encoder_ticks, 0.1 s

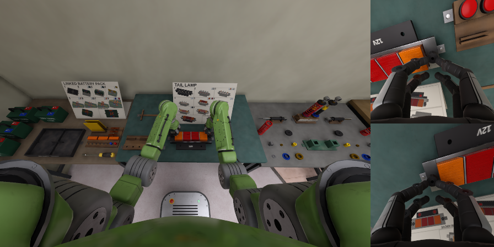R joints -4 5 23 78 132 130 61, 522 -173 70, 5 -1 -100, 26 96 0, 13, tips 19 -14 147, 18 14 147, -18 14 147, -18 -14 146. L joints -15 -5 56 46 38 -115 -55, 525 83 69, 5 -1 -100, 29 96 0, 12, tips 18 14 147, 18 -14 147, -18 -13 146, -18 13 147. Torso joints 832. Base. Head 0 57. Camera 104 0 816, 54 0 -84, 0 -100 0
2006,2104,2314,2938,3548,3532,2747,13,19,-14,147,18,14,147,-18,14,147,-18,-14,146,1882,1988,2684,2571,2481,742,1428,12,18,14,147,18,-14,147,-18,-13,146,-18,13,147,832,0,0,2048,2047,2696

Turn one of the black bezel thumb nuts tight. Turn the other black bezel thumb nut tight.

2002,2087,2346,2916,3573,3519,2428,13,19,-14,147,18,14,147,-18,14,146,-18,-15,147,1886,1975,2724,2529,2457,758,1751,11,19,14,147,18,-14,147,-18,-13,147,-18,14,147,832,0,0,2048,2048,2694
